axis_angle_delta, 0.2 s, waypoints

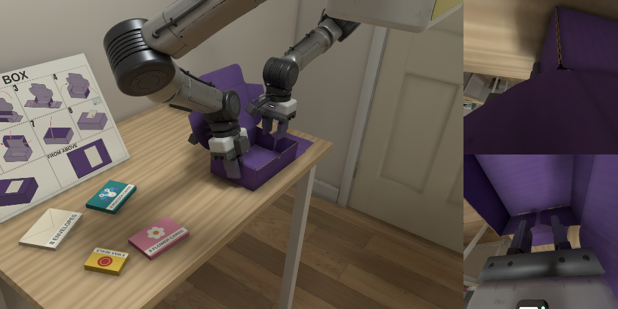R 278 -63 869, 0 0 -100, 100 -2 0, 37. L 265 139 836, -31 1 -95, 0 -100 -1, 6. Base. Camera -238 873 1408, 50 -71 -51, -80 -60 5

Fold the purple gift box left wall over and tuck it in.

right position: -0.1 0.0 -0.5; rotation: -0.02 1.00 0.04 0.5; gripper: 3.7
left position: -0.2 0.0 -0.8; rotation: -0.99 0.16 -0.02 0.6; gripper: 0.7
base: 0.0 0.0 0.0
